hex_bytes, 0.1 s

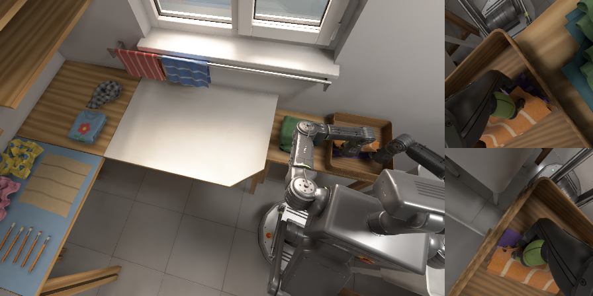R 772 1169 441, 16 78 61, -20 63 -75, 0, tips 13 35 125, 18 49 125, 2 48 126, -12 47 122, -27 49 109. L 591 1166 484, 15 79 60, 20 -62 76, 0, tips 17 -44 121, 21 -59 125, 5 -55 124, -13 -53 122, -27 -54 109. Base. Camera 1887, -6 92 39, 100 7 0

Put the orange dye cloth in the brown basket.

7FC7F47FC7F07F67F6FFF7FD7C481E80282E8147FC82E8077F98198007FE8178017FF8027F9800800800FEB7FA83381A8007E88067FE7E880A8007EF8017FA7F0800800800800
